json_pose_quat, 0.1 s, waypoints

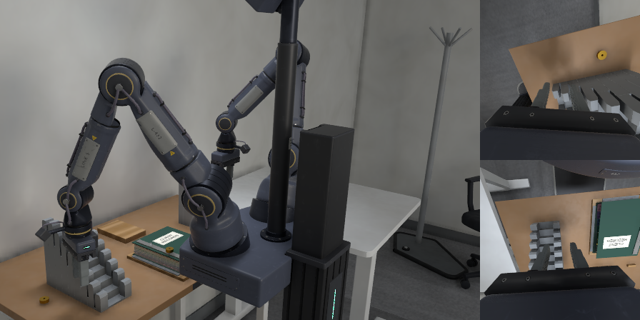R 307 -200 211, 0 0 -100, -2 100 0, 40. L 304 413 112, 0 0 -100, 96 -29 0, 40. Base. Camera -647 1079 746, 55 -79 -27, -81 -58 4
{"right": {"position": [0.307, -0.200, 0.211], "rotation": [0.000, -0.009, 1.000, 0.000], "gripper": 0.040}, "left": {"position": [0.304, 0.413, 0.112], "rotation": [0.002, 0.802, 0.598, 0.000], "gripper": 0.040}, "base": [0.000, 0.000, 0.000]}

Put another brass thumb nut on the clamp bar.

{"right": {"rotation": [0.000, -0.006, 1.000, 0.000]}, "left": {"position": [0.389, 0.450, 0.077], "rotation": [0.001, 0.732, 0.681, 0.001]}}
